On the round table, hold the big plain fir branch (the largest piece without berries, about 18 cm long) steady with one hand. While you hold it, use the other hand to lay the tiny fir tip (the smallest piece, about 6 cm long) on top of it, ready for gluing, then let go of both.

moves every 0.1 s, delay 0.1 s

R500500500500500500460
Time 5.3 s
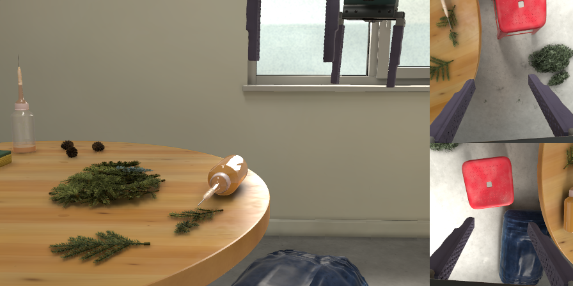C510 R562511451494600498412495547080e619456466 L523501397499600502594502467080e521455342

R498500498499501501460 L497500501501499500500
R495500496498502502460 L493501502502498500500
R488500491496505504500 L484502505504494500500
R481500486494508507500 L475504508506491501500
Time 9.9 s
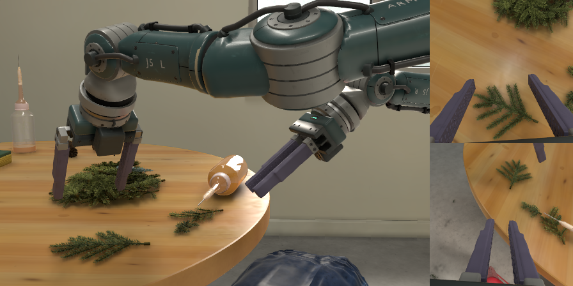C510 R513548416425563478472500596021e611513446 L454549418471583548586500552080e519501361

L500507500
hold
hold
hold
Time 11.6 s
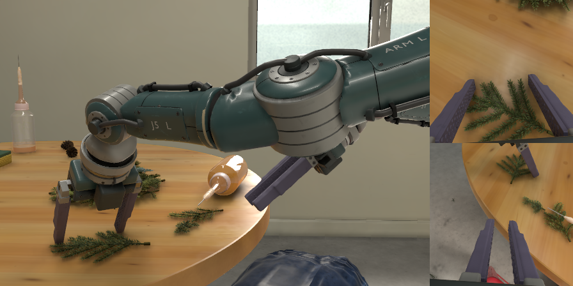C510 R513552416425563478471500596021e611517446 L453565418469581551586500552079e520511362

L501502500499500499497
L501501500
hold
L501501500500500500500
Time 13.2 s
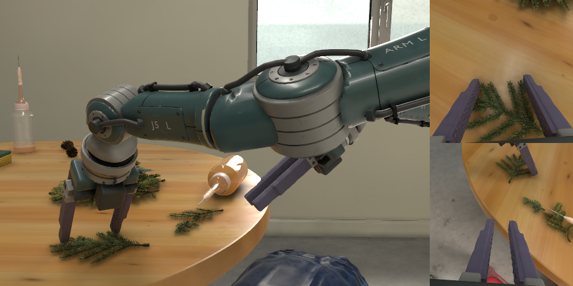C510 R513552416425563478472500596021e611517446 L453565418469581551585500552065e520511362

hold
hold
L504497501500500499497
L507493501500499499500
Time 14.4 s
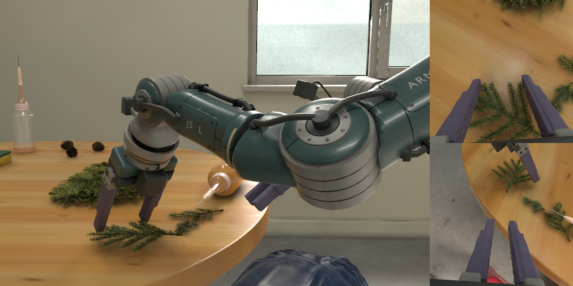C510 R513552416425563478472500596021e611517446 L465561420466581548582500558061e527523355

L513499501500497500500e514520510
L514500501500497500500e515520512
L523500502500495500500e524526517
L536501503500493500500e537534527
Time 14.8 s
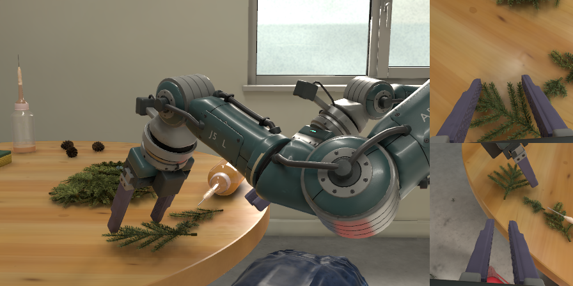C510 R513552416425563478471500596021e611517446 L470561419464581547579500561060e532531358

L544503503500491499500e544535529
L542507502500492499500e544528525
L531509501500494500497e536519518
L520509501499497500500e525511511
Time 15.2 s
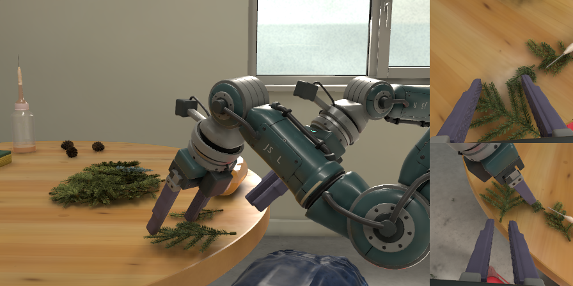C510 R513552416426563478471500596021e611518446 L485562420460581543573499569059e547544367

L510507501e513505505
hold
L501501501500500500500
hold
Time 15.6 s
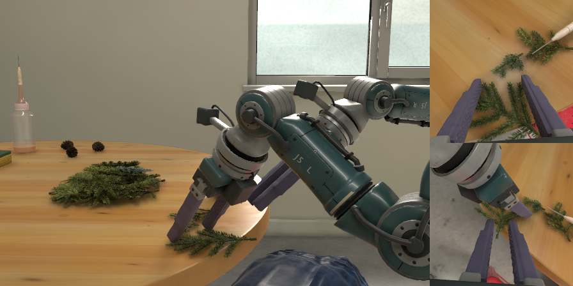C510 R513552416425563478472500596021e611517446 L490565420458581541570500571059e554546370

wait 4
L500501500500500500522
hold
hold
hold
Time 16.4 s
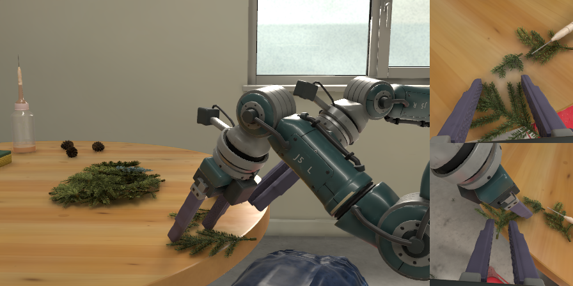C510 R513552416425563478472500596021e611517446 L490565420458581541570500571059e555547370

hold
hold
hold
R500504500 L501499501
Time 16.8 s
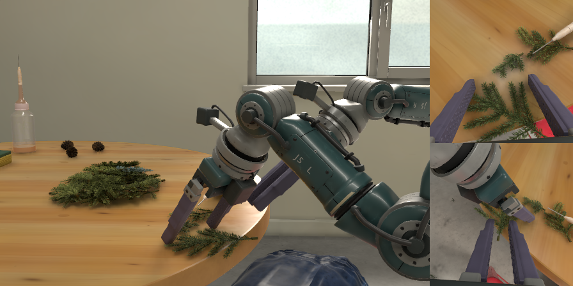C510 R513552416425563478472500596021e611517446 L490565420458581541570500571080e555547370

R500510500500501501500 L500495501500500500460e500499506
R500519499500502501500 L499488501500501500460e497497512
R500527498500503501500 L498480501500503499460e493494518
R499528498 L497479502498506499500e488490519
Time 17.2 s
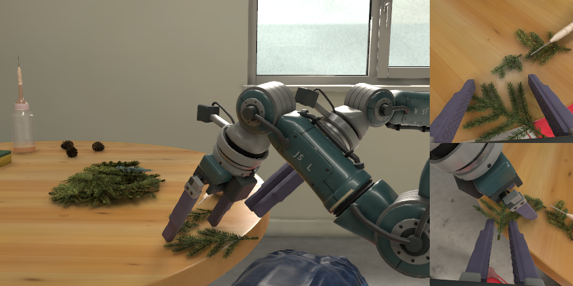C510 R513556416425562479473500596021e611519445 L490563420459581542571500571080e554546372

R500522499 L495481504497510498460e484487519
R500513500 L494487506497513498468e481485514
L493491507497514497500
L494495506497513498500
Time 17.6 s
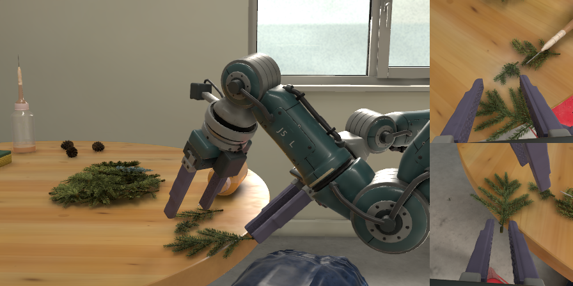C510 R513564415424562480474500597021e612523442 L489556422465583544579500562050e549542379

L495496505497512498500
L497497503498509499500
L497498502499506499500
hold
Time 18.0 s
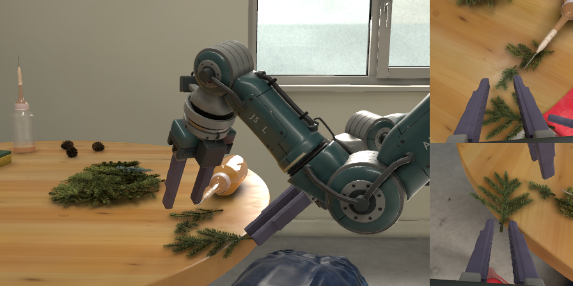C510 R513565415424562480474500597021e612523442 L487554424474585545587500550036e542537380

hold
hold
R500499500500500500497 L500505500
R500498500 L500512500
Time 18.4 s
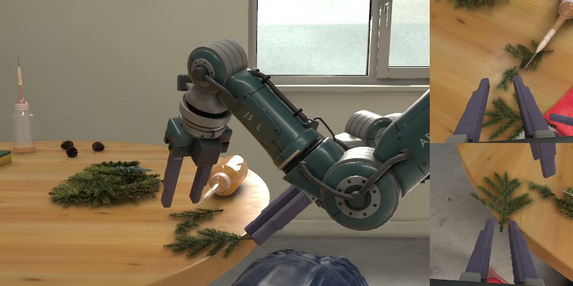C510 R513565415424562480474500597021e612523442 L486554424476586546589500546036e541536380

L500521499500499500500
L499526499
L499523499
R500500500499500500497 L500516499500500500497
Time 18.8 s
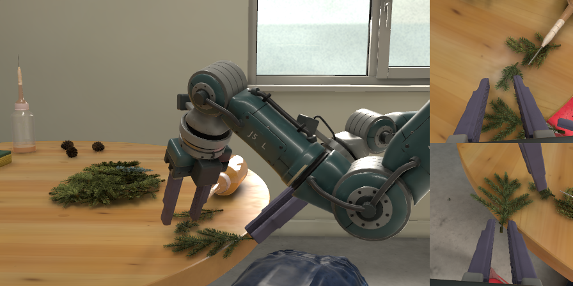C510 R513564415424562480474500597018e612522442 L486562424476586546588499547036e544539379

L500508500
R500500500500500500497 L500504500
hold
R500500500500500500497 L500501501500500500497
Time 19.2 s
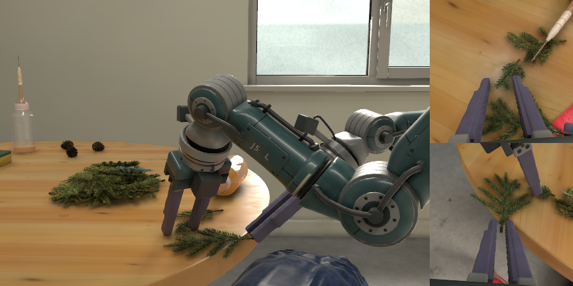C510 R513564415424562480474500597012e612522442 L486565424476586546588500547033e546540378

hold
R500500501500500500497 L501501501500500500497
hold
L501501501500500500497
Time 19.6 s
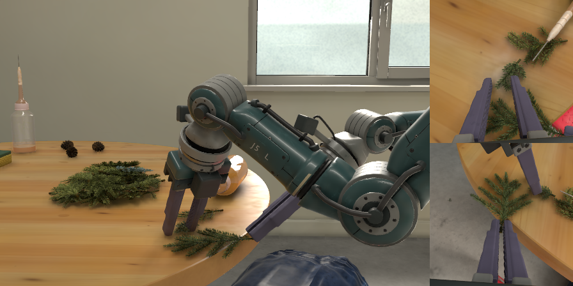C510 R513564415424562480474500597005e612523442 L486565424476586545588500547027e546540378

hold
L501501501500500499497
R500500500500500500507
L500501500500500500497
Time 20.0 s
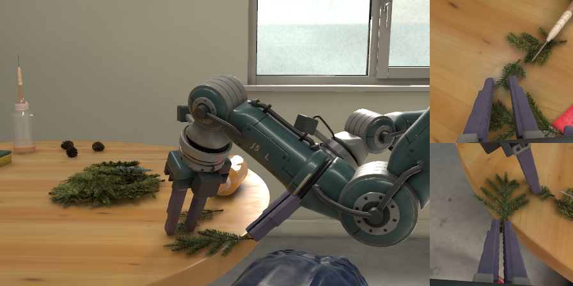C510 R513564415424562480474500597005e612522442 L486565424476586545588500547022e546540378

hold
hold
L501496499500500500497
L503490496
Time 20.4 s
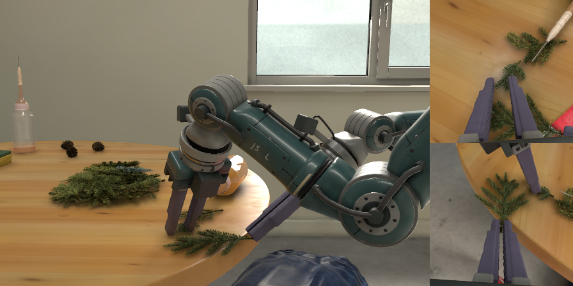C510 R513564415424562480474500597005e612522442 L486565424476586546588500547021e546540378

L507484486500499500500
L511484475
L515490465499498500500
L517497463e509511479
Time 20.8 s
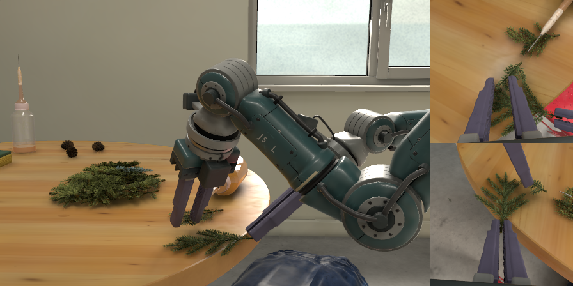C510 R513564415424562480474500597005e612522442 L489559417475586545588500548021e546541376

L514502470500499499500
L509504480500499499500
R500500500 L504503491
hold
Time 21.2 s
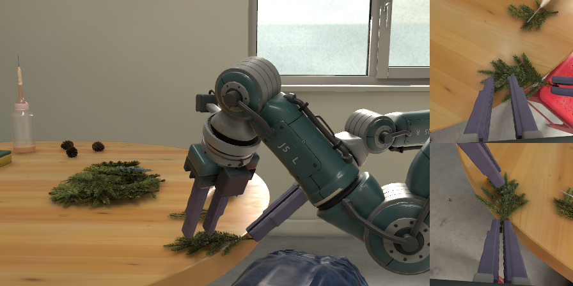C510 R513564415424562480474500597005e612523442 L494560407475586545587500550021e550544370

L500501499
hold
hold
L500500500500500500497
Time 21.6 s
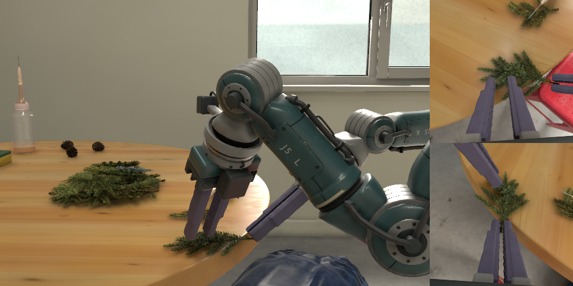C510 R513564415424562480474500597005e612523442 L494560406475586544587500550018e550545370

hold
hold
L500500500500500500497
hold
L500500500500500500497
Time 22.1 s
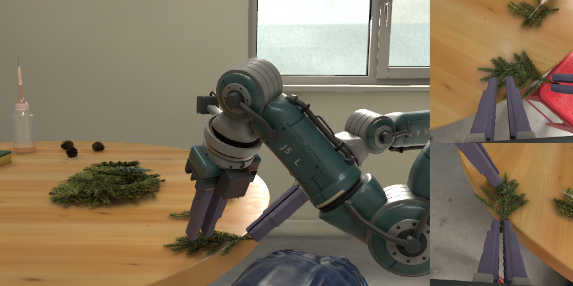C510 R513564415424562480474500597005e612523442 L494560406475586544587500550012e550545369

hold
L500500500500500500497
hold
hold
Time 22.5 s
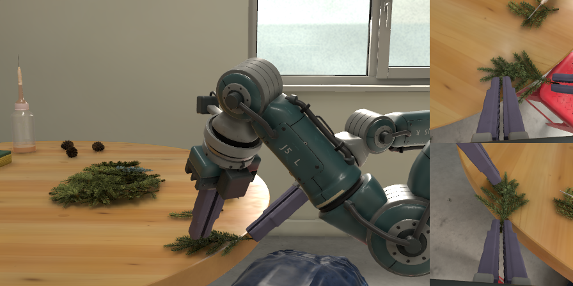C510 R513564415424562480474500597005e612523442 L494560406475586544587500550000e550545369

L500500501500502500540
L501500502499505500540
L502500505499509500540
L503500507499513500540
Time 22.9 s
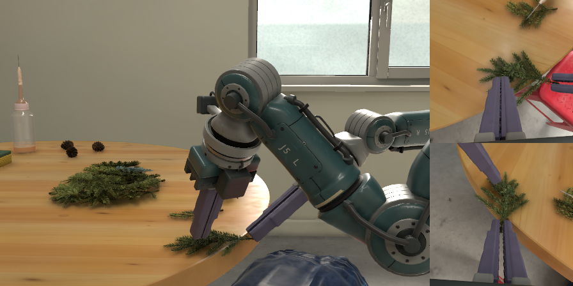C510 R513564415424562480474500597005e612523442 L494560407476586545588500548000e550544369

L503500509498516499540
L503500509498518499534e485492494
L504500510498519499500e483490489
L504500509498519500500e483490487
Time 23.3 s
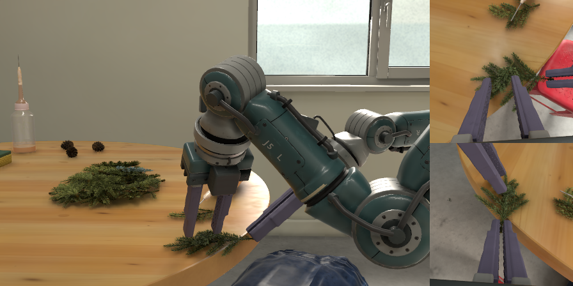C510 R513564415424562480474500597005e612523442 L495560410486587546596500529034e545542369

L504500509498518500500e484489489
L503500508498516500500e485489490
L502500506499512500500e489490492
L502500503499508500500e492493494
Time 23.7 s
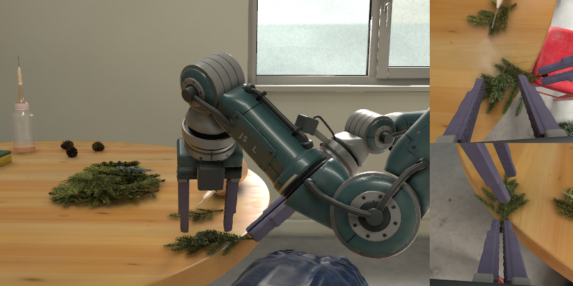C510 R513564415424562480474500597005e612523443 L497560413497589546600500505050e539538364

L501500502
hold
hold
hold
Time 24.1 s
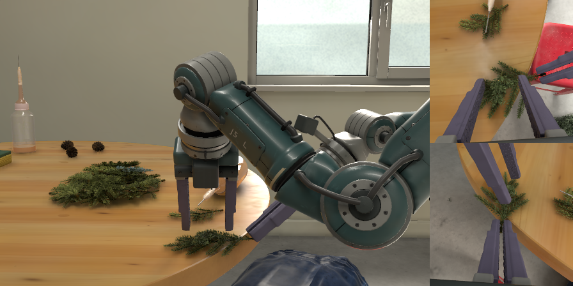C510 R513564415424562480474500597005e612523442 L497560414500589545600500498050e537536363

L500503500
L500506500e500500494
L500508500e500500492
L500507500e500499491
L500504500
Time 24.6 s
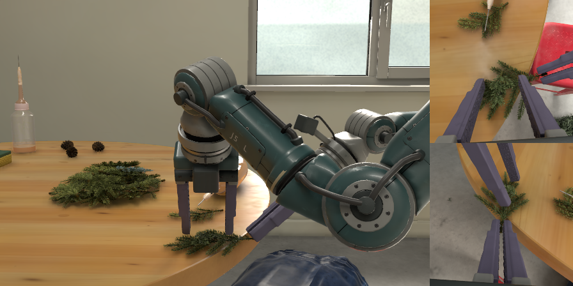C510 R513564415424562480474500597005e612523442 L497562414500589545600500498050e537536361

hold
hold
L500500500500500500497
hold
hold
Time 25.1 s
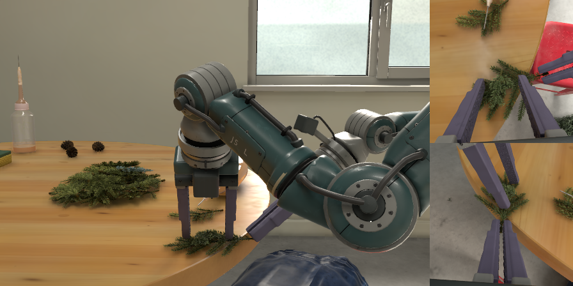C510 R513564415424562480474500597005e612523442 L497563414500589545600500498050e537536360

L500500500500500500497
hold
L500500500500500500497
hold
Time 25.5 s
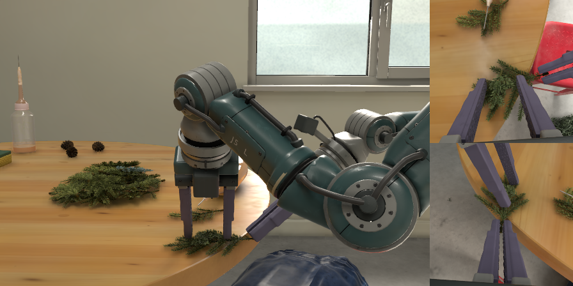C510 R513564415424562480474500597005e612523442 L497563414500589545600500498044e537536360

L500500500500500500497
hold
L500500500500500500497
hold
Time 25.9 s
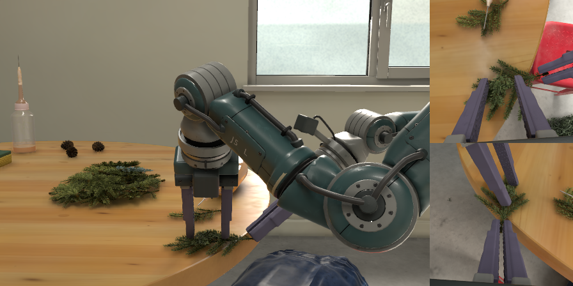C510 R513564415424562480474500597005e612523442 L497563414500589545600500498038e537536360

L500500500500500500497
hold
hold
L500500500500500500497
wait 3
L500496500501500500497
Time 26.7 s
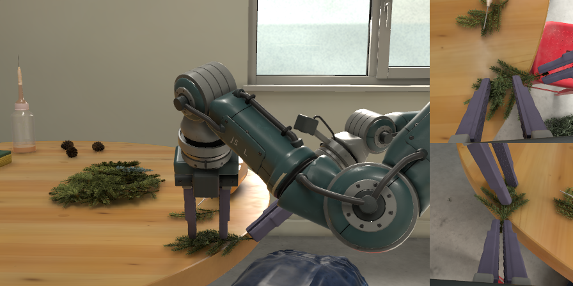C510 R513564415424562480474500597005e612523442 L497563414500589545600500498033e537536360

L499493499500499500500e496497496
L499491498500496500500e496496493
L499493497500494500500e498497492
L499496496500493499500e500499492
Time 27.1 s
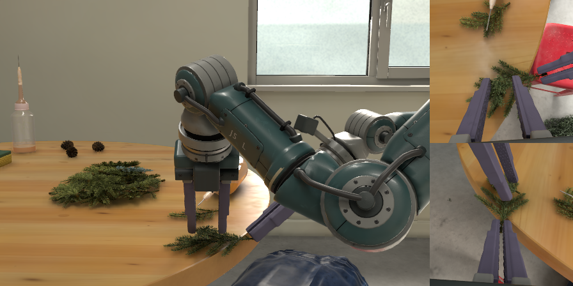C510 R513564415424562480474500597005e612523442 L497561414499589545600501502032e536535359

L499498497500495499500e499499493
hold
hold
hold
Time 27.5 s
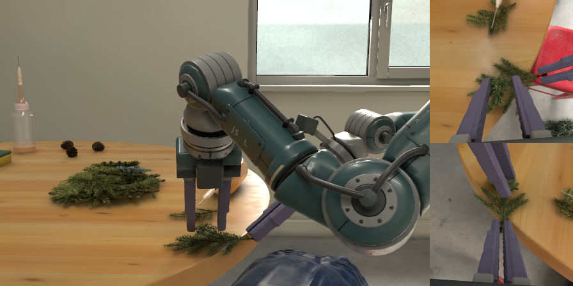C510 R513564415424562480474500597005e612523442 L497560413497589545600500507032e536535356

L500503500
L500507500
L500509500
L500508500500500501516
L500505500
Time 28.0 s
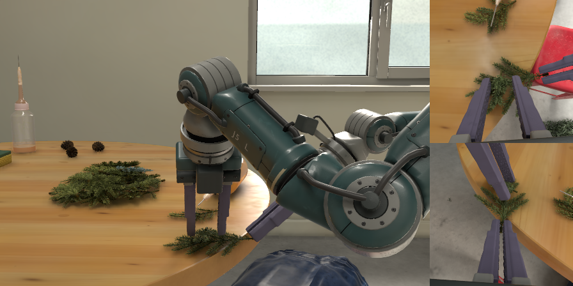C510 R513564415424562480474500597005e612523442 L497562413497589545600500507032e537535356

hold
hold
hold
hold
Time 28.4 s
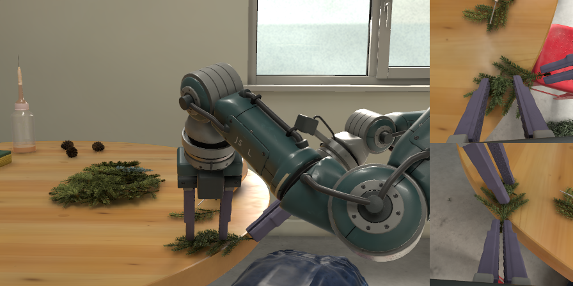C510 R513564415424562480474500597005e612523442 L497563413496589545600500507039e537536356

hold
hold
L500497500
L500494500
L499488499
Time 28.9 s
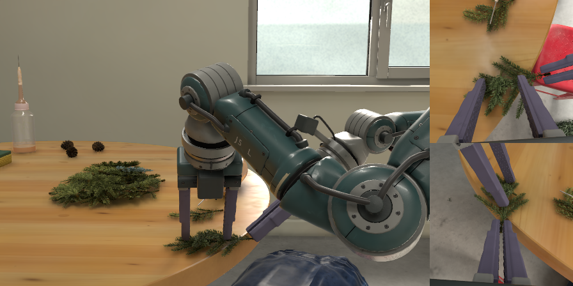C510 R513564415424562480474500597005e612523442 L497563413496589545600500507048e537536356

L498484498e492491496
R499499503 L496479495e488486491
R498498505 L495476492e486482487
R496497509 L494474490e485480487
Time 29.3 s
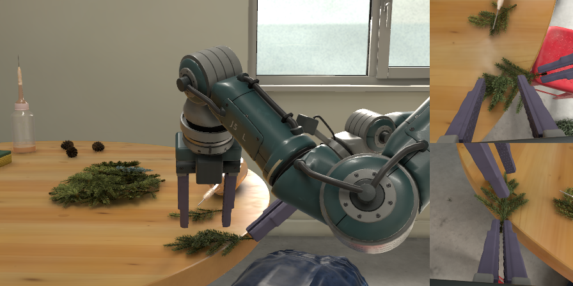C510 R513564415424562480474500597005e612523443 L496557412496589545600501507048e534533354

R495498511 L494473490e486478487
R495499512 L494475491e487478487
R495500512 L494477492e489479488
R496501510 L495483493e492483490
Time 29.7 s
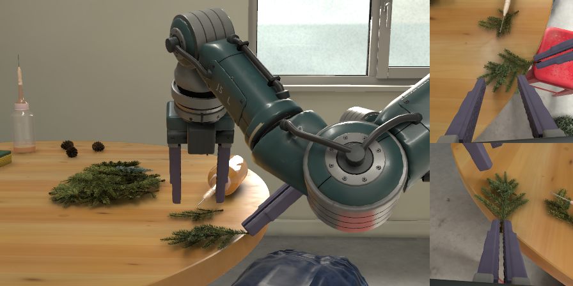C510 R511563419424562480474500597005e611521443 L494547408496589545600501507048e529525349

R497502508 L497489495e495488493
R498502505 L499495498e498494496
hold
hold
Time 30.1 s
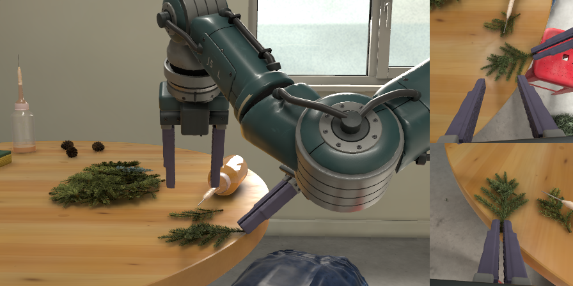C510 R510564423424562480474500597005e610520443 L492542406496589545600500507048e527520346

hold
R500500500500500500516
hold
hold
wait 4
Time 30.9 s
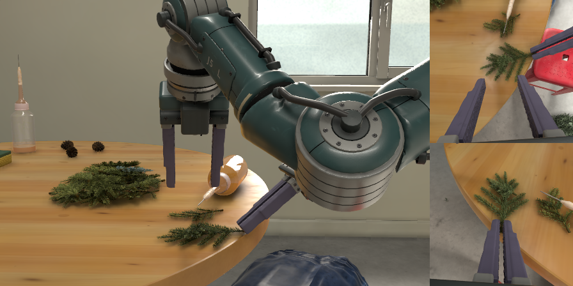C510 R510564423424562480474500597007e610519443 L492542407496589545600500507048e527520346

hold
hold
R500495499
R501487500
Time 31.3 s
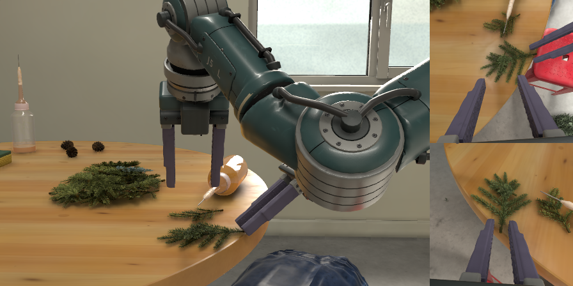C510 R510564423424562480474500597021e610519443 L492542407496589545600500507048e527520346

R505474503
R510465506
R517460509
R520462511
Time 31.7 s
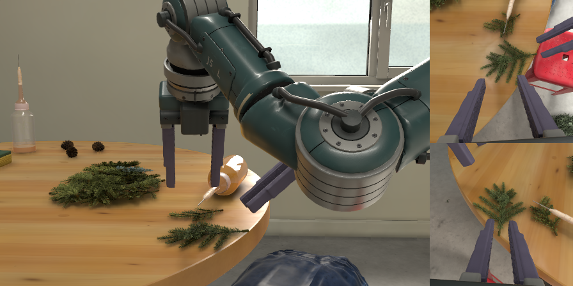C510 R512553424424562480474500597021e612518448 L492542407496589545600500507048e527520346

R517471510
R511482506
R505491502
hold
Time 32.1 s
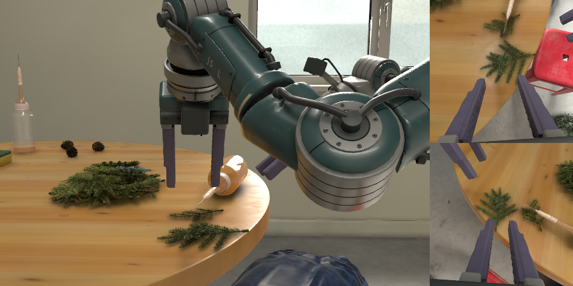C510 R518543427424562480474500597021e616515456 L492542407496589545600500507048e527520346

hold
hold
hold
hold
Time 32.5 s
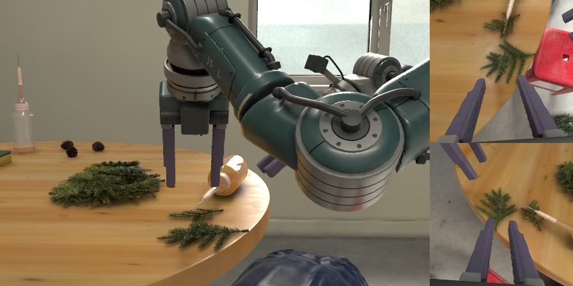C510 R518543427424562480474500597021e616514457 L492542407496589545600500507048e527520346

hold
hold
hold
hold
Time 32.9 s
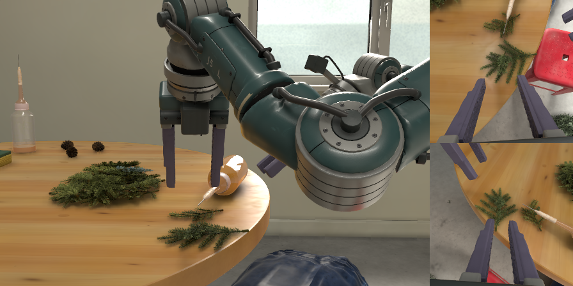C510 R518543427424562480474500597021e616514456 L492542407496589545600500507048e527520346

done
